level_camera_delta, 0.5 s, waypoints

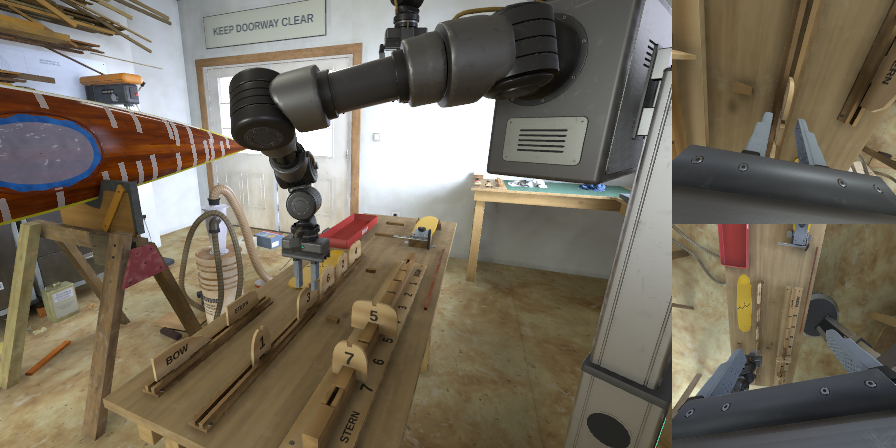R 192 -146 1014, 0 100 0, 100 0 -5, 110. L -72 372 749, 1 100 -1, -92 1 39, 32. Base. Camera 455, 0 28 96, 100 0 0

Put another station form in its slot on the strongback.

R501500499 L501521499501501501468 B500500500
